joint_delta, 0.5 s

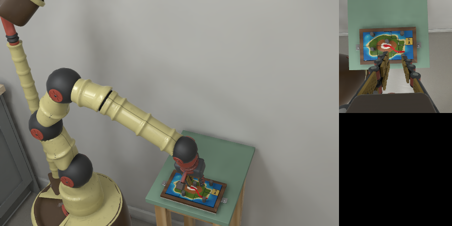R joints 46 -18 40 96 24 63 -100, 408 -247 146, 27 24 -93, 67 -74 0, 30. Torso joints 91. Camera -56 -1113 1313, 30 70 -65, 90 -44 -5

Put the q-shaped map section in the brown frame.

R506485487505493528506500
